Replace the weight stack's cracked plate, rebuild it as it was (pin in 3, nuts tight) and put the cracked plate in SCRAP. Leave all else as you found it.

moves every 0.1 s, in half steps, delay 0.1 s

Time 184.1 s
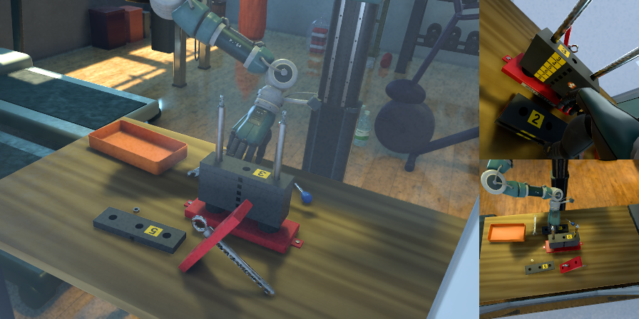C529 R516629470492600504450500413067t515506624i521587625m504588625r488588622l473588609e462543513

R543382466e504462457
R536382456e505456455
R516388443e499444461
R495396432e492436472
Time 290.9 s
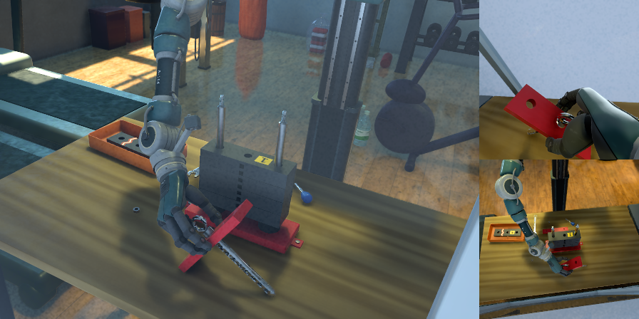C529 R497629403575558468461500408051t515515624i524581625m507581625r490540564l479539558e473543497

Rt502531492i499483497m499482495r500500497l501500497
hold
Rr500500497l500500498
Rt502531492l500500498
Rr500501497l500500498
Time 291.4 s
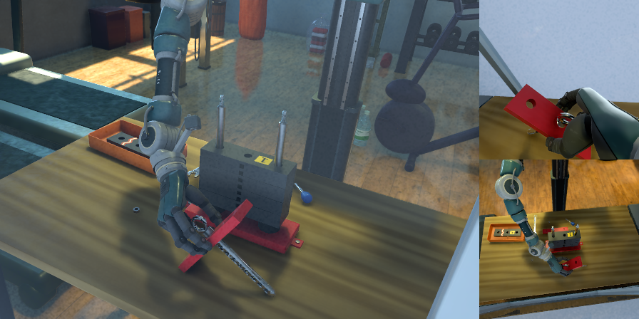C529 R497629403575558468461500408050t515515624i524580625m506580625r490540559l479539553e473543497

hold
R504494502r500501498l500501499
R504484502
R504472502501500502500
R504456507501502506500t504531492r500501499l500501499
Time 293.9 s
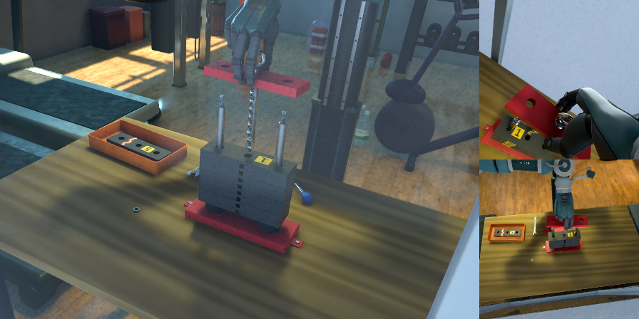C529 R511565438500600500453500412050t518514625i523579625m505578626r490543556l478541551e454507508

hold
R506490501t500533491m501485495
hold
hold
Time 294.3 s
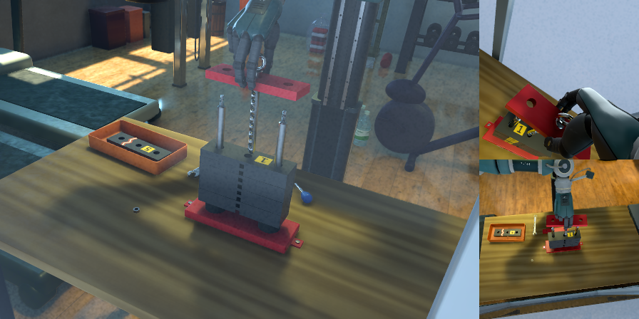C529 R512566439500600500453500412050t517514625i523579625m505578626r490543556l478541551e455508508

hold
R503492501500498500500
R503492501500496500500
hold
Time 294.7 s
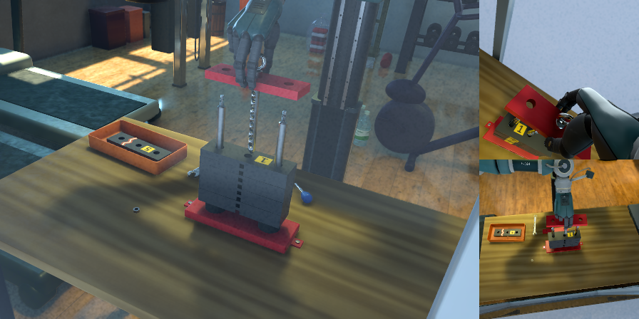C529 R512566439501600500454500411050t516514624i523579625m506579626r490543556l478541551e454508508

R504490502501498502500
hold
R503490501498498501500t500533492i499484498
R503492501498496501500
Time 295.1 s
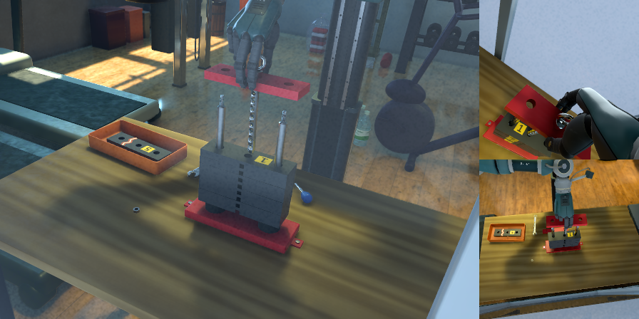C529 R512566439500600501455501411050t516514624i523579625m506579626r490543556l478541551e454508509

hold
R504492502501498502500
R504490502501498502500
R504490502500496500500
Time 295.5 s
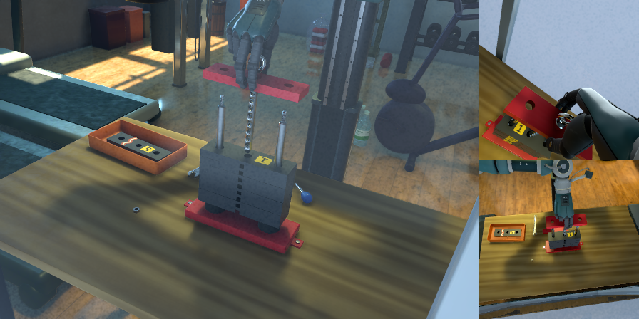C529 R512566439500600500457500410050t514514624i524579626m506579626r490543556l478541551e454508509

hold
R504492502500498500500
R503492501501498502500
hold
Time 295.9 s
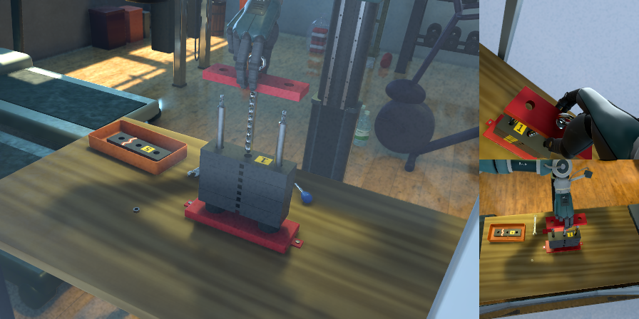C529 R512566439500600500459500409050t514514624i524579626m506579626r490543556l478541551e454508510

R503490501498498501500
R504490502498496501500
hold
R504492502501498502500
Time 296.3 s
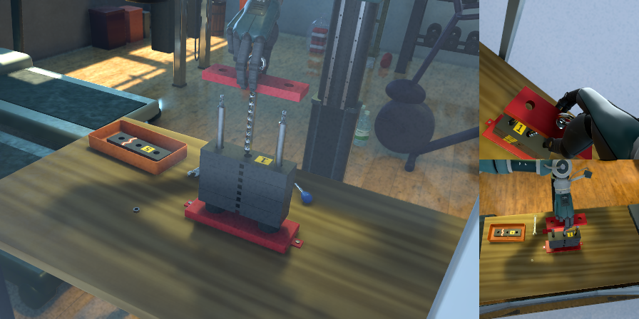C529 R512566439499600500461500408050t514514624i524579626m506579626r490543556l478541551e454508510

R504492502501498502500t503533492
R503492501
R503494501500498500500
R504500502
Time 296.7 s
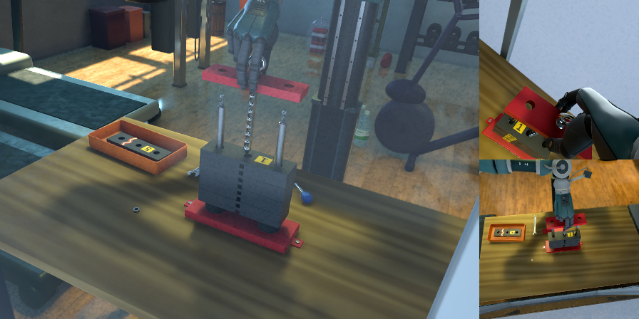C529 R512567439498600501462500408050t515514625i524579626m506579626r490543556l478541551e454508510

R504506502500498500500
R504512502e498506504
R503522501e502508499
R504530502e503514498
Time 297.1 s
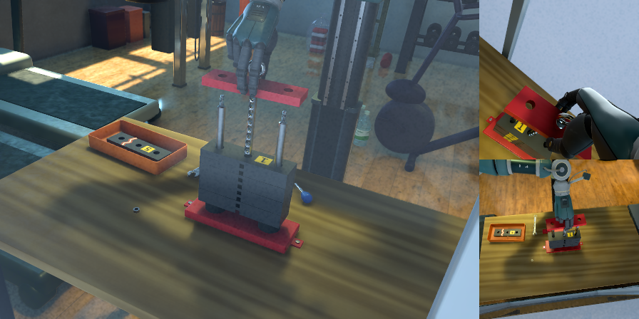C529 R512570439499600501463500407050t515514625i524579626m506579626r490543556l478541551e454510510

R504528502e503520501
R504520502e501514502
Re501506502
R504494502
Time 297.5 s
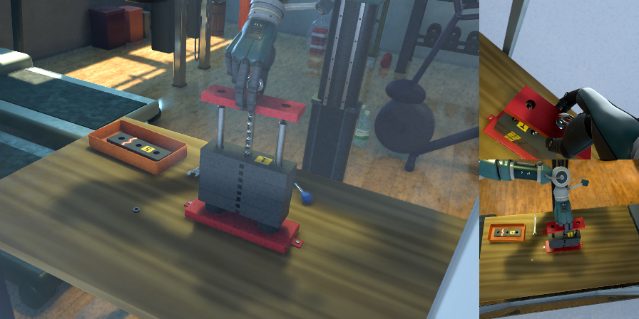C529 R512577440498600501463500407050t515514625i524579626m506579626r490543556l478541551e454514510

hold
hold
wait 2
R503492501500502500500
hold
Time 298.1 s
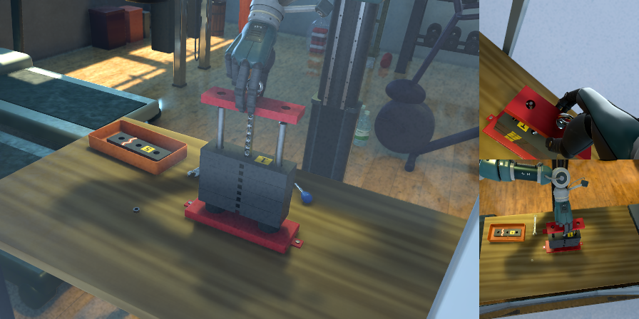C529 R512578440498600501463500407050t515514625i524579626m506579626r490543556l478541551e454514510

R504490502501502502500
Re501494497
R506490501500502500500
hold
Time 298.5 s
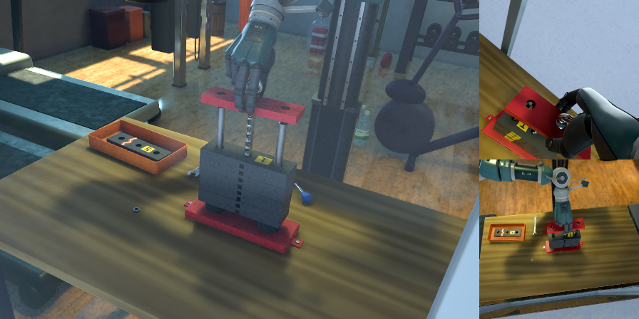C529 R512578440498600501462500408050t515514625i524579626m506579626r490543556l478541551e454514510

hold
R503490501500502500500
hold
hold
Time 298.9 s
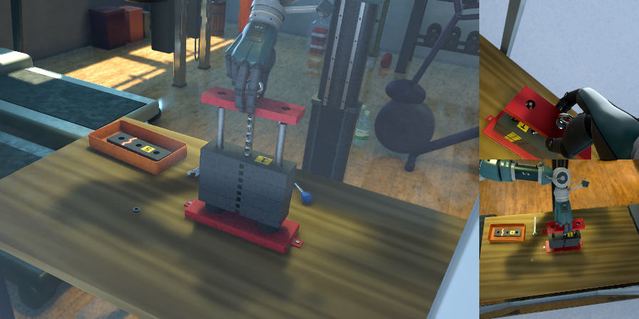C529 R512578439498600500461500408050t515514625i524579626m506579626r490543556l478541551e454514510

R504492502500502500500
hold
Rt504533492
R506490501500502500500
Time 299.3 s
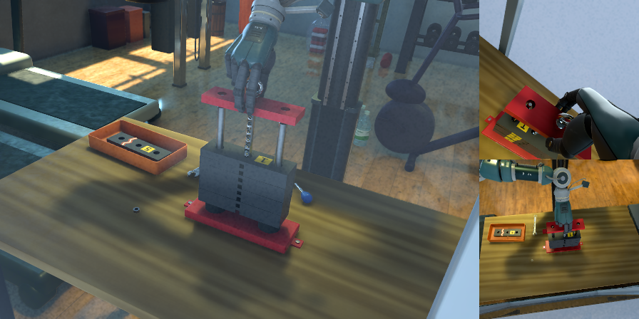C529 R512578439499600500459500409050t515514625i524579626m506579626r490543556l478541551e455515509

hold
hold
R501490502501502502500
Re500496500
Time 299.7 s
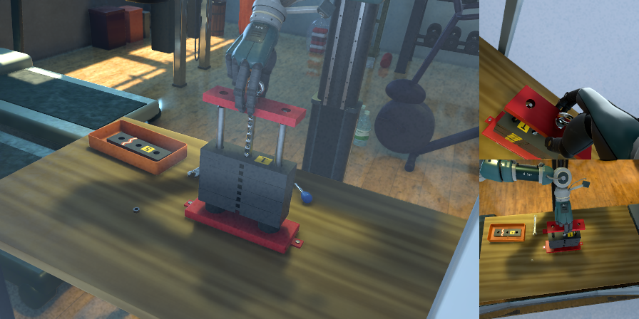C529 R512578439499600500459500409050t517514625i524580626m506579626r490543556l478541551e455515509

R504490502t501533492e500496500
Re498494501
hold
hold
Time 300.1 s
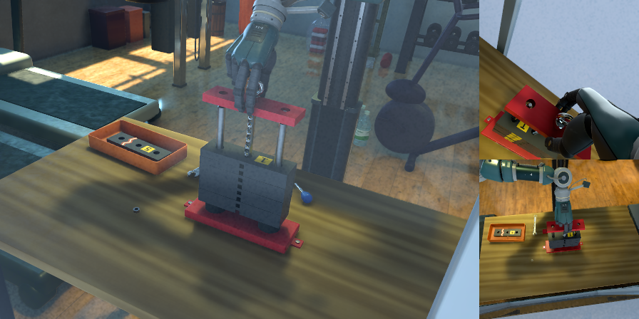C529 R512578440498600501458500409050t516514625i524580626m506579626r490543556l478541551e455515509

R503492501
hold
R504492502500498500500
hold
hold
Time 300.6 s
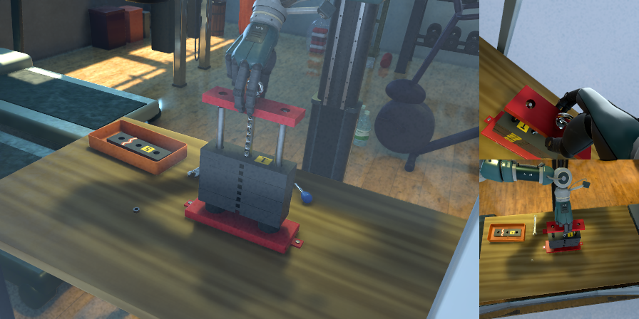C529 R512578439498600501459500409050t516514625i524580626m506579626r490543556l478541551e455515509

R501492502
R501492502499498498500
R504492502
hold
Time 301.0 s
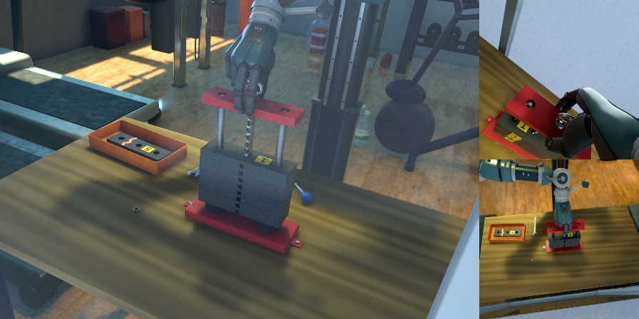C529 R511578440499600500459500409050t516514625i524580626m506579626r490543556l478541551e454515510

hold
hold
R503500501
R503510501t501533492e502502499
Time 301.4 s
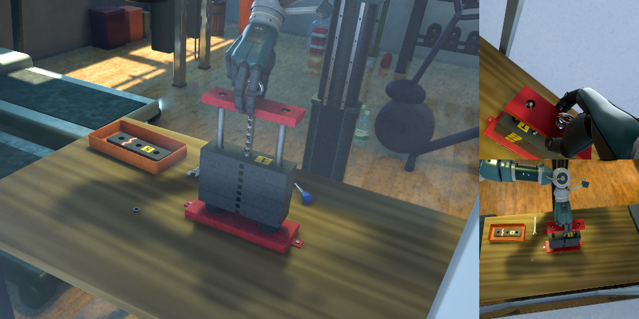C529 R512578439499600500460500409050t516514625i524580626m506579626r490543556l478541551e454515510

R502524503e501510502
R504530502e503516501
R504532502e503518501
R504524502499500498500e504516502
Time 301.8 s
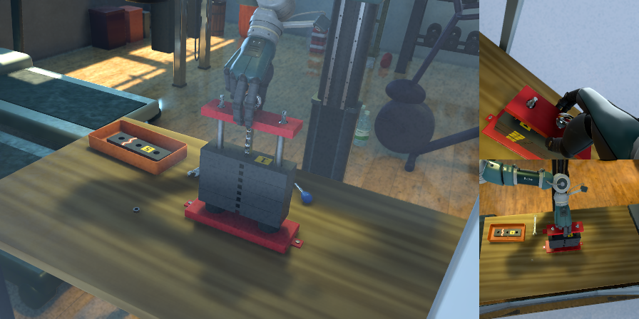C529 R512586440499600500460500409050t515514625i524580626m506579626r490543556l478541551e455518509

R504510502e502510503
Re500496500
R503490501500500500500
hold
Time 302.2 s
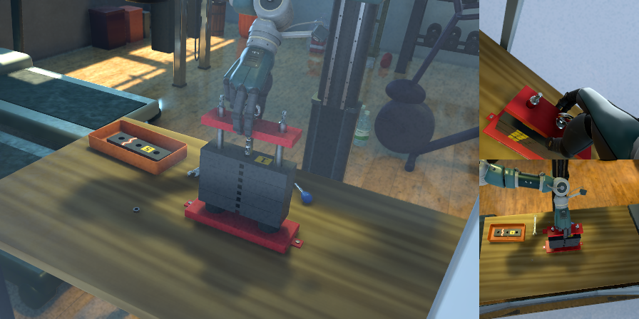C529 R512589440500600500459500409050t515514625i524580626m506579626r490543556l478541551e455520510

R504492502
R504502502
R504514502
R504530502
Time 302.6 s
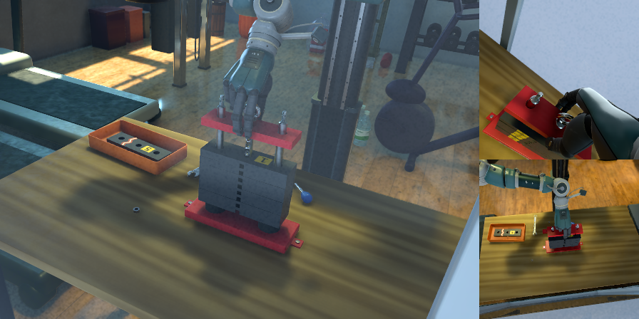C529 R512591440500600500459500409050t515514625i524580626m506579626r490543556l478541551e456520509

R504540502499500503500
R504538502e508522497
R503528501e508516497
R503516501e503508501
